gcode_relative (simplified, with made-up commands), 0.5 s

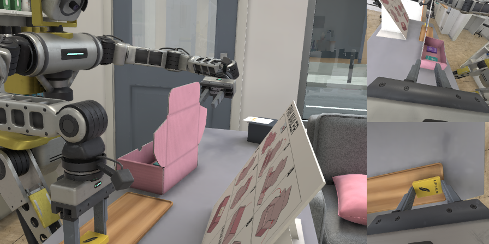R 523 -461 44, 1 -1 -100, 6 -100 1, 64. L 504 153 177, -4 -90 -43, -100 4 3, 36. Base. Camera 879 -879 392, -39 89 -25, 91 41 3

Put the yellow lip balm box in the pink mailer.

T1 G91 G1 X2.2 Y98.4 Z39.5 A0.1 B0.1 C17.5 S62.6
